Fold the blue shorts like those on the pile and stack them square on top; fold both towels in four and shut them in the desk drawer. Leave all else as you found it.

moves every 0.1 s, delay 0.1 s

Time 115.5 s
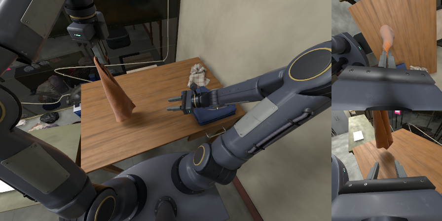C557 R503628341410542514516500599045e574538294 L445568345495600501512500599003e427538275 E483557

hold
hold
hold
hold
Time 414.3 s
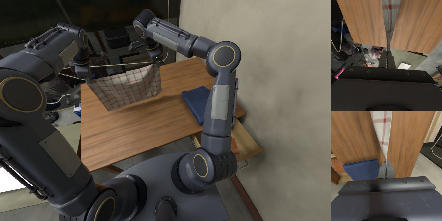C557 R489609393514597522461485591002e545561336 L405609361471595506532515406002e431540280 E483557

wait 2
R501501498 L501500498
R502503497500500499500 L501502496499500501500
R503506494 L502505493499500502500
R504509492500501498500e504503502 L502507491499500502500
R505511490500501498500e505503502 L503508490499499502500
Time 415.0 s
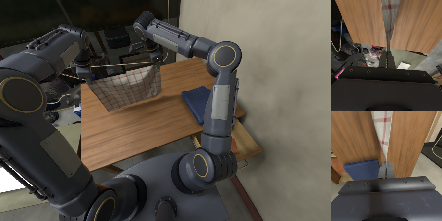C557 R489611392515596522461485591002e546561336 L406610359470595505531515406002e431540280 E483557

R504513489500500498500e505502501 L503510489
R504512489500500498500 L504511488498500501500
R505512488500500498500 L504511487498500501500e506498498
R506513487 L504511487
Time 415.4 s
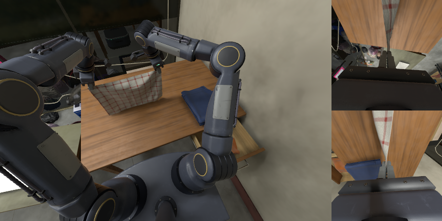C557 R491616388518596522461486591002e549561336 L407615355467595503532514406002e432539278 E483557

R506513486500500499500 L505511486499499501500
R505513485500501499500 L505512485
R506514484500501499500 L506513484499500501500
R507514482499500499500 L506514482499500501500
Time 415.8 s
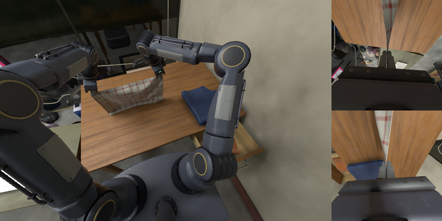C557 R494622382520595522461487591002e552560335 L409620350466594501532512406002e434537276 E483557

R507514482499500499500 L507514481
R507514481 L507514481499500500500
R507514480500500499500 L507514480
R508514480499500499500e507501499 L507514479499499500500
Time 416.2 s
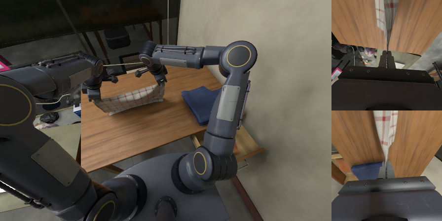C557 R497629375521595521461488591002e556559333 L412626342465594500532512406002e434536272 E483557

R508513480499501499500 L507513480499499501500
R507512481499501499500 L507512481
R507511481 L507512480499500500500
R507510480499500499500 L507510480498500499500
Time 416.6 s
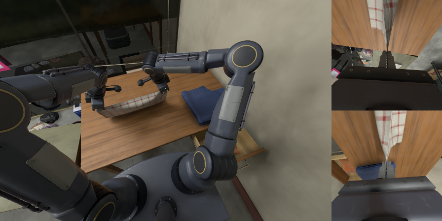C557 R500635367523595520461490592002e558558332 L414632334464593498532511406002e435534269 E483557

R507509480499500499500 L507509480498499500500
R508510478499501499500 L508510479498499500500
R509510477498501499500e505500498 L509510477498499500500
R509509477498501499500e505501499 L509509476498499499500
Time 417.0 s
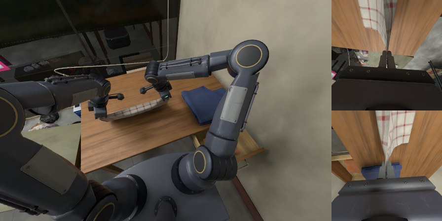C557 R503639358524595519462491592002e560557330 L418637326464593496533508406002e435533267 E483557

R509509476498501498500 L509509476497499499500
R508509476497501498500 L509509476497499499500
R508509477497501499500 L509508477497499499500
R508508478498501499500 L508507478
